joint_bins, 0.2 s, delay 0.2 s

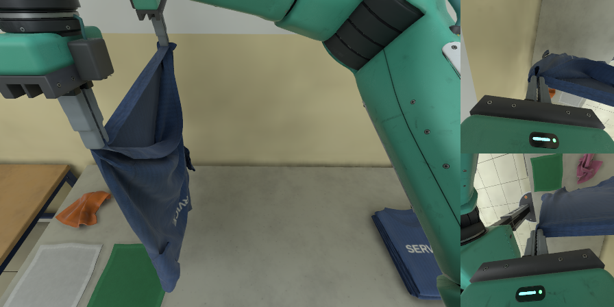R joints 115 -8 -73 88 124 -101 14, 341 181 1550, -17 0 -98, 98 0 -17, 2. L joints 115 26 -93 70 99 -95 -47, 722 176 1552, 23 0 -97, -97 0 -23, 4. Torso joints 938. Base. Head 0 46. Camera 138 4 1730, 69 0 -72, 0 -100 0

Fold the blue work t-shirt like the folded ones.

126 134 128 136 128 129 130 4 126 124 129 128 127 129 132 7 128 128 128 128 128 128
